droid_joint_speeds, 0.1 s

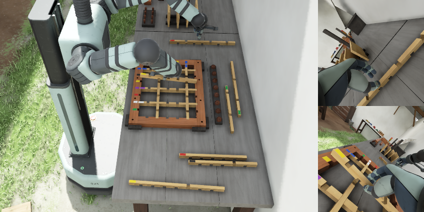R joints 124 14 27 111 -15 -20 -75, 389 5 64, -17 11 -98, 3 99 11, 7, tips 12 30 104, 19 49 105, 4 50 104, -9 36 47. L joints 112 6 17 66 65 -24 49, 575 351 54, 0 2 -100, -1 -100 -2, 17, tips 12 -25 104, 20 -55 105, 6 -54 105, -8 -34 55. Torso joints 637. Base. Camera 397 -1126 1160, -2 65 -76, 100 4 1

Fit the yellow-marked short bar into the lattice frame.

[0.01, 0.04, -0.01, 0.08, 0.01, 0.14, 0.07, 1.00, 0.000, 0.000, 0.000, 0.000, 0.000, 0.000, 0.000, 0.000, 0.000, 0.000, 0.000, 0.000, 0.00, 0.00, 0.00, 0.00, 0.00, 0.00, 0.00, 0.79, 0.000, 0.000, 0.000, 0.000, 0.000, 0.000, 0.000, 0.000, 0.000, 0.000, 0.000, 0.000, 0.000, 0.000, 0.000, 0.00]
